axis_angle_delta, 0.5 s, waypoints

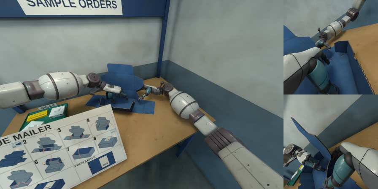R 818 72 64, -49 82 -30, 87 49 -6, 84, tips 21 6 154, 29 111 154, 6 109 155. L 776 208 35, 5 -21 -98, -19 96 -22, 61, tips 22 -3 153, 21 -114 155, 9 -54 93. Base. Head 3 40. Camera 223 4 568, 77 4 -64, 5 -100 0

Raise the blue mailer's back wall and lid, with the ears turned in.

right position: 0.9 -0.8 -0.4; rotation: 0.07 -0.07 0.99 11.8; gripper: 8.4; thumb: 0.0 -0.1 0.0; index: 0.1 -0.2 0.0; middle: 0.0 0.1 0.0
left position: 0.0 -0.1 -1.3; rotation: -1.00 -0.02 0.05 2.7; gripper: 6.3; thumb: -0.1 0.2 0.1; index: 0.0 0.0 0.0; middle: 0.0 0.0 0.0
